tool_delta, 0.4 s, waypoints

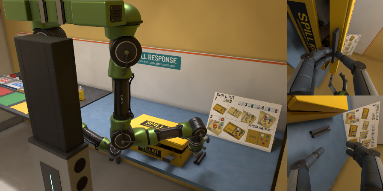R 305 760 1145, 44 58 68, 45 -80 38, 55, tips 0 -36 145, 12 36 147, -12 35 147. L 24 777 1265, 76 35 54, 21 -93 31, 3, tips 0 7 145, 12 -13 145, -12 -14 148. Base. Camera 1736, 0 38 93, 100 1 0

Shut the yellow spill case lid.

R500500500500500500501t500500500i500500500m500500500 L503478504492500502497t500491496i500505499m500519491 B500500500
